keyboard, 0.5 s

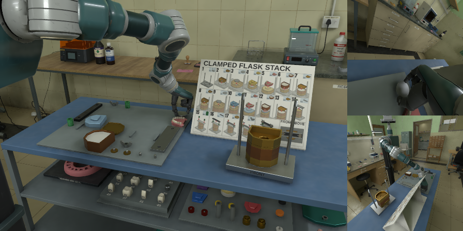R 28 518 1175, 0 100 0, 90 0 45, 25, tips 15 19 124, 15 74 125, 6 45 63, -10 42 56, -22 42 51. Base. Camera 1397, -1 41 91, 100 2 0

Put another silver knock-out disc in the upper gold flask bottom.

> a11 r34 w3 l1 x15
